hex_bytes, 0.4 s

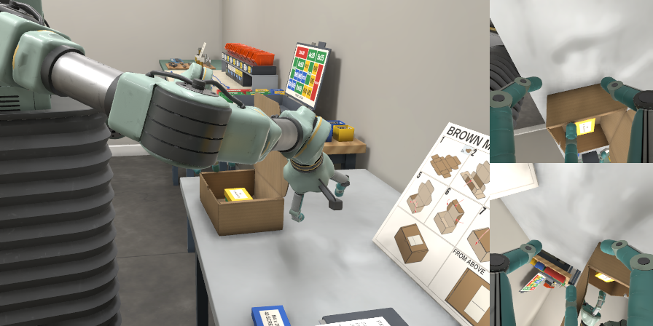R 145 356 965, 19 69 69, -98 14 12, 92, tips 0 -54 147, 47 27 147, -47 27 147. L -74 401 1290, 21 95 -24, 80 -3 60, 93, tips 0 54 146, 47 -27 147, -48 -28 147. Base. Camera 478, 1 29 96, 100 -2 0

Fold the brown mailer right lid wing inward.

82B9247A2A176C760F5998008008008008008008008008007FC7FE7FF80080080073380080080080080080081380B7F8800800800
